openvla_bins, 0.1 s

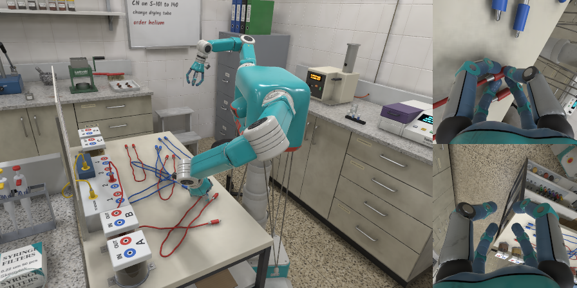R -138 -364 1649, -33 86 39, 9 44 -89, 34, tips 0 -24 124, 24 0 123, 0 24 123, -24 0 123. L -46 181 1063, 21 44 87, -41 -77 49, 9, tips 0 7 122, 16 0 121, 0 -15 121, -9 0 123. Base. Camera 649, 4 -90 -44

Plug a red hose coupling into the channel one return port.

128 128 128 128 128 128 69 128 128 128 128 128 128 128 128 128 128 128 128 128 128 128 128 128 128 0 128 127 128 126 128 127 128 129 128 129 128 127 128 128 128
